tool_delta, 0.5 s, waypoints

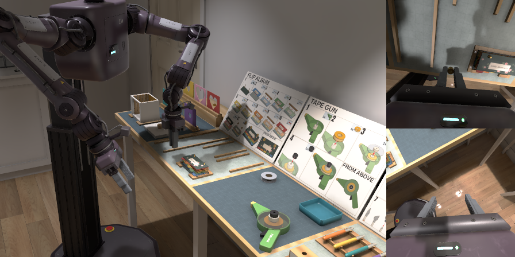R -191 626 1116, 50 87 2, 4 0 -100, 71. L -77 711 1583, 0 100 0, 53 0 -85, 15. Camera 771, 0 38 93, 100 0 0

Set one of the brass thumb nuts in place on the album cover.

R500500500 L507515481500500484497
